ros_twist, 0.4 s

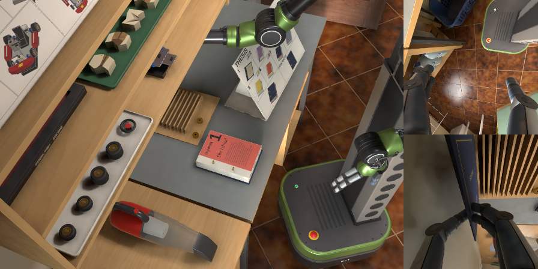R 765 -351 183, 31 20 -93, -80 59 -14, 0, tips 0 -8 144, 12 7 146, -12 7 146. L 137 222 118, 28 1 -96, -96 -3 -28, 126, tips 0 75 145, 12 -74 147, -12 -74 147. Base. Camera 670 798 1485, -4 -55 -84, -98 19 -8

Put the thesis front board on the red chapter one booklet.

right_twist: {linear: {x: -0.052, y: 0.109, z: 0.104}, angular: {x: 0.33, y: -0.63, z: -0.18}}
right_gripper: {position: 0.000}
right_thumb: {thumb_x: 0.000, thumb_y: 0.000, thumb_z: 0.000}
right_index: {index_x: 0.000, index_y: 0.000, index_z: 0.000}
right_middle: {middle_x: 0.000, middle_y: 0.000, middle_z: 0.000}
left_twist: {linear: {x: 0.000, y: 0.000, z: 0.000}, angular: {x: 0.00, y: 0.00, z: 0.00}}
left_gripper: {position: 0.126}
left_thumb: {thumb_x: 0.000, thumb_y: 0.000, thumb_z: 0.000}
left_index: {index_x: 0.000, index_y: 0.000, index_z: 0.000}
left_middle: {middle_x: 0.000, middle_y: 0.000, middle_z: 0.000}
cmd_vel: {linear: {x: 0.000, y: 0.000}, angular: {z: 0.000}}
